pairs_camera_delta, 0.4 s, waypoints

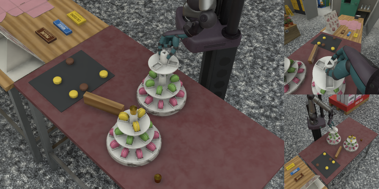R 97 -174 1689, -33 88 35, -80 -46 38, 15, tips 16 26 124, 16 66 125, 7 45 63, -10 43 56, -22 42 51. Base. Camera 1439, 1 -66 -75

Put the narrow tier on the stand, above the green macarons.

position x=+0 y=+7 z=+8 grip=-15 thumb thumb_x=+3 thumb_y=+24 thumb_z=-7 index index_x=+3 index_y=-23 index_z=-8 middle middle_x=+0 middle_y=+0 middle_z=+0 ring ring_x=+0 ring_y=+0 ring_z=+0 little little_x=+0 little_y=+0 little_z=+0 | base forward=+0 left=+0 turn_left=+0.0
